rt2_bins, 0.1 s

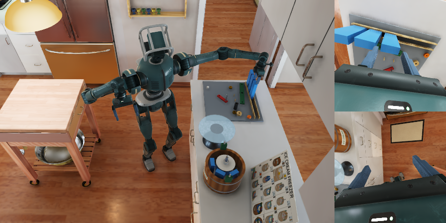R 390 -380 372, 42 0 -91, -32 -94 -15, 110. L 378 699 202, 0 0 -100, 86 -52 0, 61. Base. Camera 1402 -670 1507, -60 33 -73, 49 87 0

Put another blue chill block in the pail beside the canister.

0 128 128 128 128 128 128 0 128 127 123 128 128 128 115 128 128 128
